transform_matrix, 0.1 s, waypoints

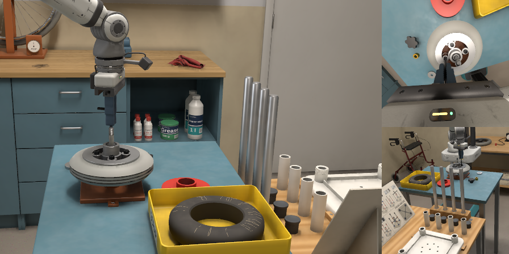R 547 271 169, 0 0 -100, -28 -96 0, 5. Base. Camera 511 -932 534, 18 94 -30, 98 -18 4
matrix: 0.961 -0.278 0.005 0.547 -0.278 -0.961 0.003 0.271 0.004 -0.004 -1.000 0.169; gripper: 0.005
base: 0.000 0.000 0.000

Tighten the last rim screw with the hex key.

matrix: 0.960 -0.281 0.005 0.548 -0.281 -0.960 0.003 0.271 0.004 -0.004 -1.000 0.165; gripper: 0.000
